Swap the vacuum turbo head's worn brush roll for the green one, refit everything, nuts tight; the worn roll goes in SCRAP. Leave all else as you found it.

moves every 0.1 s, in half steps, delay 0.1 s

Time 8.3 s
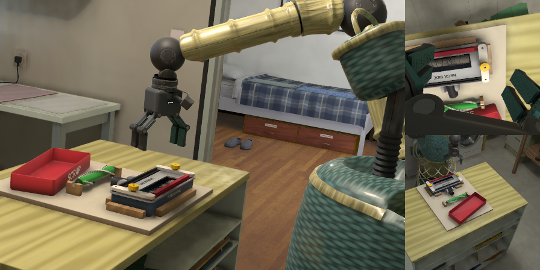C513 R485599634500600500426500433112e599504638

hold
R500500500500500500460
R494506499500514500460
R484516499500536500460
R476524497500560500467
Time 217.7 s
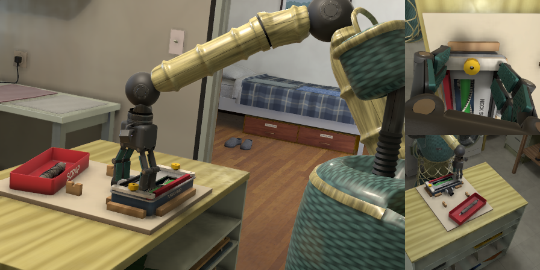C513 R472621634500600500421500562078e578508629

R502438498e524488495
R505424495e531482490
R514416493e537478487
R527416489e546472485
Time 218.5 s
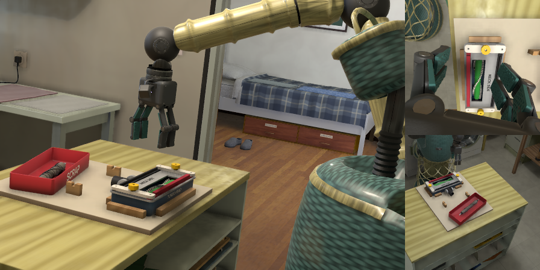C513 R483592629500600500421499562078e595499624

R538492486
R518500494
hold
hold
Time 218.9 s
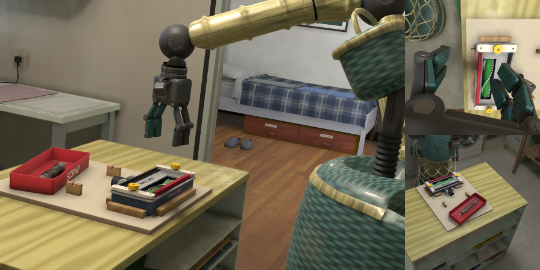C513 R490591626500600500421499562078e604496622

hold
hold
hold
hold
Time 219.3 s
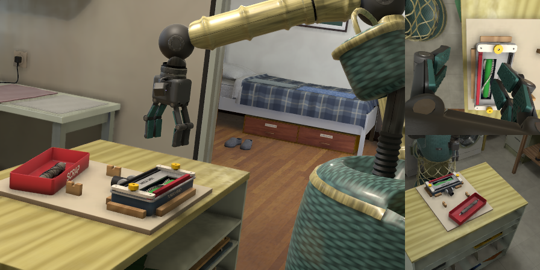C513 R490591626500600500421500562078e603496622

hold
hold
hold
hold
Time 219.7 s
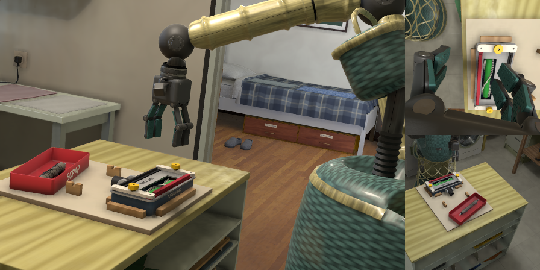C513 R490591626500600500421500562078e603496622

done
